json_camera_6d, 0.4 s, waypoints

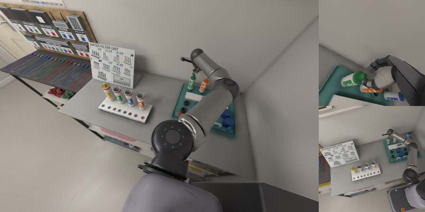R 259 -241 772, 0 58 81, 65 -62 44, 26, tips 13 20 105, 20 59 106, 5 59 105, -8 34 55. Base. Head -71 54. Camera 668, 0 -58 -82
{"arm": {"position": [0.259, -0.241, 0.772], "rotation": [-0.761, -0.529, 0.377, 0.649, -0.618, 0.443], "gripper": 0.026, "thumb": [0.013, 0.020, 0.105], "index": [0.020, 0.059, 0.106], "middle": [0.005, 0.059, 0.105], "ring": [-0.008, 0.034, 0.055]}, "base": [0.000, 0.000, 0.000], "head": [-1.244, 0.951]}

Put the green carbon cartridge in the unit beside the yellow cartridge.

{"arm": {"position": [0.259, -0.228, 0.788], "rotation": [-0.760, -0.528, 0.378, 0.649, -0.617, 0.444], "gripper": 0.027, "thumb": [0.013, 0.020, 0.105], "index": [0.019, 0.059, 0.106], "middle": [0.005, 0.059, 0.105], "ring": [-0.008, 0.034, 0.055]}, "base": [0.000, 0.000, 0.001], "head": [-1.241, 0.951]}
